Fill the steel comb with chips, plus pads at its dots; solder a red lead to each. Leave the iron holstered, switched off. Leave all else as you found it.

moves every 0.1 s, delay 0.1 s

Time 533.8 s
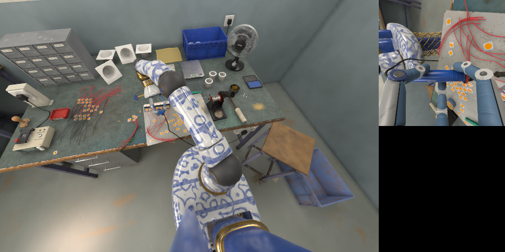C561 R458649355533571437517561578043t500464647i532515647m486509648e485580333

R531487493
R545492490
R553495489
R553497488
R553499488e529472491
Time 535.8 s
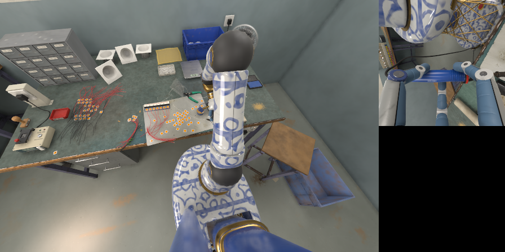C561 R543649335532571437517561577043t500464647i532515647m486509648e523545320

hold
hold
hold
hold
hold
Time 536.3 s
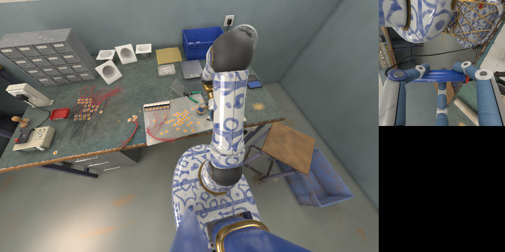C561 R543649335532571437517561577043t500464647i532515647m486509648e523545319

R498488502
R495478507
R487477520
R479485532
R477496533
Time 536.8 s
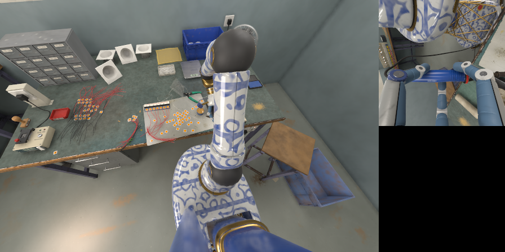C561 R541642339532571438517561578043t500464647i532515647m486509648e523544318

R482505524
R491508513
R497508505
hold
hold
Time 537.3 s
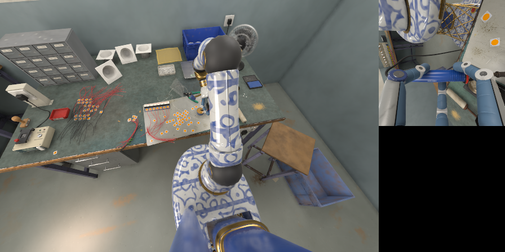C561 R534644350533571437517561577043t500464647i532515647m486509648e519550325

hold
hold
hold
R500500500
hold
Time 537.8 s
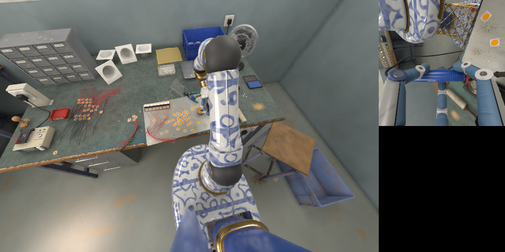C561 R534644350533571437517561577043t500464647i532515647m486509648e519550325

hold
hold
R501495498
R503491495
R509493488
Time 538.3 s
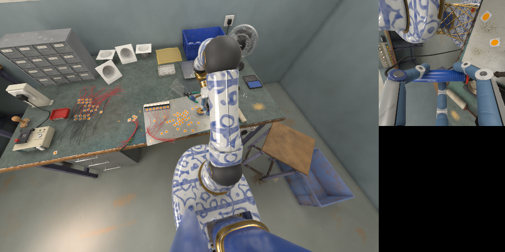C561 R534644349533571437517561577043t500464647i532515647m486509648e520549325

R514498481
R516501477
R516503476
R515509479
R513515483
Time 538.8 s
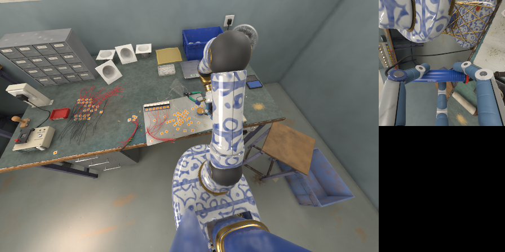C561 R540643340532571437517561578043t500464647i532515647m486509648e522544319

R508517489
R503515495
R500510499
R500505500
R500502500
